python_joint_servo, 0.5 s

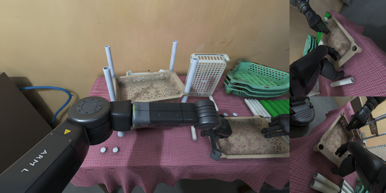R joints 67 80 -61 66 128 -81 -119, 464 -540 44, 34 1 -94, -2 100 0, 45, tips 15 17 125, 24 77 125, 6 76 125, -10 40 66, -22 39 59. L joints 93 -13 -93 74 64 -49 -1, 461 -276 44, 34 1 -94, -1 100 0, 44, tips 15 -17 124, 24 -76 126, 6 -76 125, -10 -40 66, -21 -39 60. Torso joints 176. Base. Head 0 31. Camera 172 -4 513, 75 0 -66, 0 -100 0
right.servo_j([1.166, 1.399, -1.057, 1.154, 2.232, -1.406, -2.068])
right.gripper.move(0.045)
right.move_thumb(0.015, 0.017, 0.125)
right.move_index(0.024, 0.077, 0.125)
right.move_middle(0.006, 0.076, 0.125)
right.move_ring(-0.010, 0.040, 0.066)
right.move_little(-0.022, 0.039, 0.059)
left.servo_j([1.620, -0.221, -1.627, 1.299, 1.116, -0.857, -0.011])
left.gripper.move(0.044)
left.move_thumb(0.015, -0.017, 0.124)
left.move_index(0.024, -0.076, 0.126)
left.move_middle(0.006, -0.076, 0.125)
left.move_ring(-0.010, -0.040, 0.066)
left.move_little(-0.021, -0.039, 0.060)
torso.move(0.176)
base.move(0.000, 0.000, 0.000)
head.move(0.001, 0.549)

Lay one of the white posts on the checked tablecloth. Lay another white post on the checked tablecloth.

right.servo_j([1.257, 1.434, -0.995, 1.200, 2.222, -1.534, -1.855])
right.gripper.move(0.037)
right.move_thumb(0.015, 0.023, 0.124)
right.move_index(0.024, 0.073, 0.125)
right.move_middle(0.006, 0.072, 0.125)
right.move_little(-0.022, 0.039, 0.060)
left.servo_j([1.779, -0.134, -1.498, 1.423, 1.288, -0.958, 0.044])
left.gripper.move(0.033)
left.move_thumb(0.015, -0.023, 0.124)
left.move_index(0.024, -0.071, 0.125)
left.move_middle(0.006, -0.072, 0.125)
left.move_little(-0.021, -0.040, 0.059)
